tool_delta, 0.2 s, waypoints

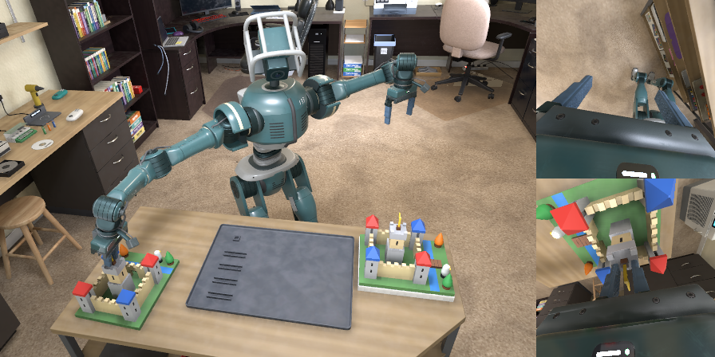R -511 837 830, -26 96 8, -27 0 -96, 21. L 459 691 1377, 1 100 0, -84 0 -55, 110. Base. Camera 1006, -3 57 82, 100 5 0

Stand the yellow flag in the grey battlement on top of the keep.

R491500464500500500500 L500500500 B500500500
